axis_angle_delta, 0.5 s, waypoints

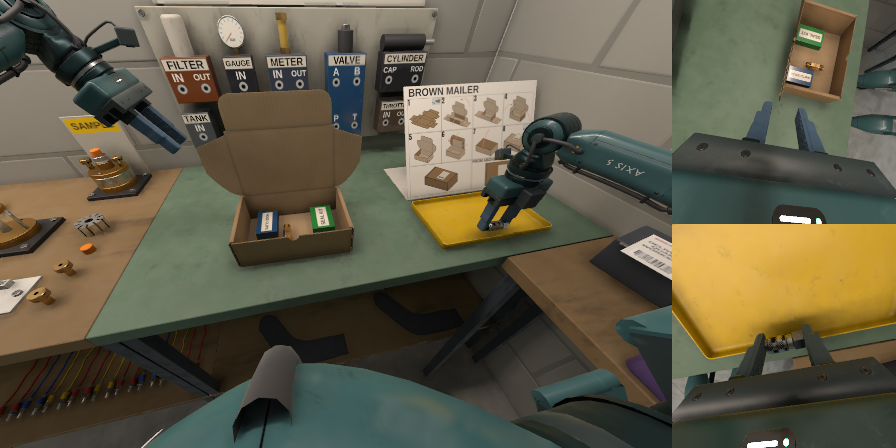R 412 -468 41, 0 -1 -100, 0 -100 1, 49. L 600 194 221, 2 -53 -85, -100 1 -3, 34. Base. Head -13 42. Camera 111 -18 396, 72 -16 -67, -22 -98 0

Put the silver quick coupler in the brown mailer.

right position: 2.7 9.7 6.7; rotation: 0.00 0.00 -1.00 33.7; gripper: 4.2
left position: 0.0 0.0 0.0
base: 0.0 0.0 0.0
